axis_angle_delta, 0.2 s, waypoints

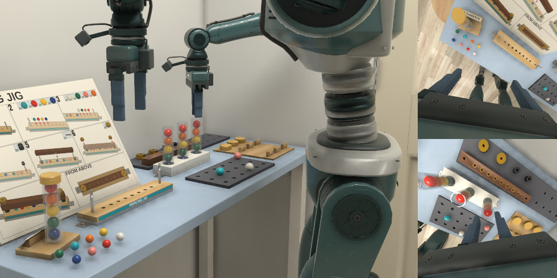R 389 -415 148, 0 0 -100, 39 -92 0, 32. L 399 122 250, 0 0 -100, 0 -100 0, 110. Base. Camera 48 1101 431, 19 -95 -23, -98 -20 0

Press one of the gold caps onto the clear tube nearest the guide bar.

right position: 0.0 -0.1 0.1; rotation: -0.40 -0.82 -0.40 0.1
base: 0.0 0.0 0.0
